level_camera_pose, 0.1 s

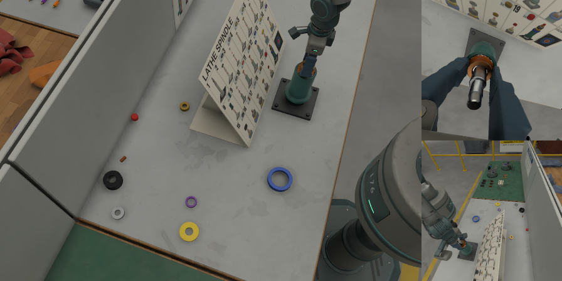R 312 926 765, 2 100 7, 28 -7 96, 45. Base. Camera 1116, 0 89 46, 100 -1 0
R578732441502600507528493596045 B500500500

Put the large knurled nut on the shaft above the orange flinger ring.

R579732441504600506540493591036
